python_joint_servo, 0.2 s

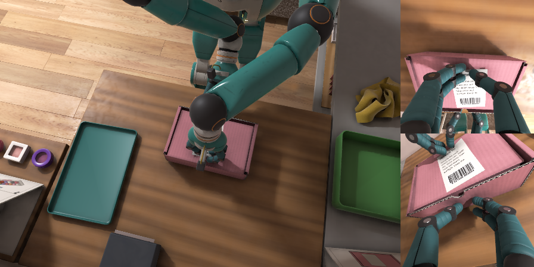R joints 116 19 -117 116 -141 83 77, 461 8 46, 75 -3 -66, -31 -90 -31, 17, tips 0 -17 145, 12 17 146, -12 18 147. L joints 100 16 -64 41 -103 89 -52, 610 -7 87, 1 0 -100, -11 -99 0, 5, tips 0 12 146, 12 -10 146, -12 -10 147. Torso joints 444. Base. Camera 861 19 817, -39 -6 -92, -14 99 -1
right.servo_j([2.026, 0.336, -2.039, 2.017, -2.464, 1.454, 1.343])
right.gripper.move(0.017)
right.move_thumb(0.000, -0.017, 0.145)
right.move_index(0.012, 0.017, 0.146)
right.move_middle(-0.012, 0.018, 0.147)
left.servo_j([1.740, 0.273, -1.119, 0.720, -1.806, 1.557, -0.900])
left.gripper.move(0.005)
left.move_thumb(0.000, 0.012, 0.146)
left.move_index(0.012, -0.010, 0.146)
left.move_middle(-0.012, -0.010, 0.147)
torso.move(0.444)
base.move(0.000, 0.000, 0.000)

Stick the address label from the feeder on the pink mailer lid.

right.servo_j([2.030, 0.336, -2.034, 2.029, -2.461, 1.469, 1.349])
right.gripper.move(0.020)
right.move_thumb(0.000, -0.019, 0.146)
right.move_index(0.012, 0.017, 0.147)
right.move_middle(-0.012, 0.017, 0.147)
left.servo_j([1.741, 0.276, -1.118, 0.721, -1.802, 1.566, -0.884])
left.gripper.move(0.007)
left.move_thumb(0.000, 0.014, 0.147)
left.move_middle(-0.012, -0.011, 0.147)
